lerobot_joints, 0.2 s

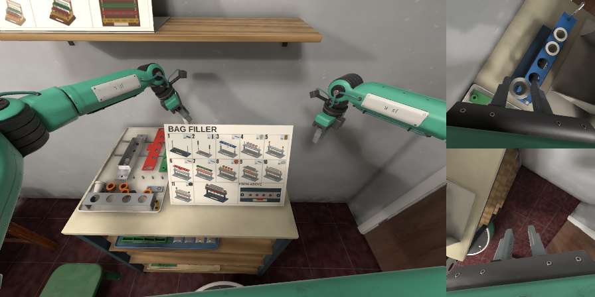R joints 89 61 -93 92 -91 86 -1, 616 -419 158, 1 0 -100, 53 -85 0, 27. L joints 91 25 -97 63 -67 63 -42, 771 92 182, 11 -45 -88, -96 -27 2, 37. Torso joints 658. Base. Camera 137 -8 630, 69 -6 -72, -8 -100 0
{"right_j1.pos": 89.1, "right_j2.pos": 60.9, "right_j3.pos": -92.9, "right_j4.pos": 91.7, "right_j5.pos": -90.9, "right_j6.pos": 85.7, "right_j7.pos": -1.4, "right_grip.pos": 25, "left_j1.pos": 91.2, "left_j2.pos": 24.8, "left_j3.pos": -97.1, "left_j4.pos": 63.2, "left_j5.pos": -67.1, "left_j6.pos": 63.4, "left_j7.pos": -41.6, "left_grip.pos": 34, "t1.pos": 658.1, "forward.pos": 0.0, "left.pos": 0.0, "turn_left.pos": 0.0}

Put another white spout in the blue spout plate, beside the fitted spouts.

{"right_j1.pos": 89.1, "right_j2.pos": 60.9, "right_j3.pos": -92.9, "right_j4.pos": 91.7, "right_j5.pos": -90.9, "right_j6.pos": 85.7, "right_j7.pos": -1.4, "right_grip.pos": 25, "left_j1.pos": 87.9, "left_j2.pos": 22.0, "left_j3.pos": -93.3, "left_j4.pos": 62.9, "left_j5.pos": -64.3, "left_j6.pos": 65.0, "left_j7.pos": -53.3, "left_grip.pos": 24, "t1.pos": 658.0, "forward.pos": 0.0, "left.pos": 0.1, "turn_left.pos": 0.0}
